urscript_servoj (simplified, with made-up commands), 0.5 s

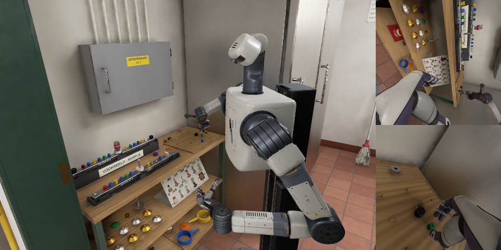R joints 87 121 -118 110 -146 73 -65, 162 -714 48, -4 -12 -99, -25 -96 13, 28, tips 15 26 124, 24 69 125, 6 68 125, -10 40 66, -21 39 59. L joints -36 7 -14 122 77 -64 45, 215 -46 53, -29 -92 26, -64 38 66, 96, tips 15 12 123, 21 -106 124, 4 -106 125, -13 -107 122, -28 -104 102. Torso joints 690. Base. Camera 330 808 662, -4 -94 -34, -100 6 -4
right: servoj([1.5131, 2.1095, -2.0655, 1.9195, -2.5528, 1.2766, -1.1287])
right: rq_move(181)
right: set_thumb([0.015, 0.026, 0.124])
right: set_index([0.024, 0.069, 0.125])
right: set_middle([0.006, 0.068, 0.125])
right: set_ring([-0.010, 0.040, 0.066])
right: set_little([-0.021, 0.039, 0.059])
left: servoj([-0.6231, 0.1301, -0.2530, 2.1323, 1.3432, -1.1204, 0.7856])
left: rq_move(0)
left: set_thumb([0.015, 0.012, 0.123])
left: set_index([0.021, -0.106, 0.124])
left: set_middle([0.004, -0.106, 0.125])
left: set_ring([-0.013, -0.107, 0.122])
left: set_little([-0.028, -0.104, 0.102])
set_torso([0.690])
set_base([0.000, 0.000, 0.0000])

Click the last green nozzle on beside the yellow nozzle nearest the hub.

right: servoj([1.5345, 2.0890, -2.1283, 1.8953, -2.5782, 1.2520, -1.0919])
right: rq_move(223)
right: set_thumb([0.015, 0.033, 0.124])
right: set_index([0.024, 0.061, 0.126])
right: set_middle([0.006, 0.058, 0.125])
right: set_ring([-0.010, 0.040, 0.065])
left: servoj([-0.6234, 0.1291, -0.2523, 2.1318, 1.3428, -1.1214, 0.7850])
set_base([0.000, 0.000, 0.0001])
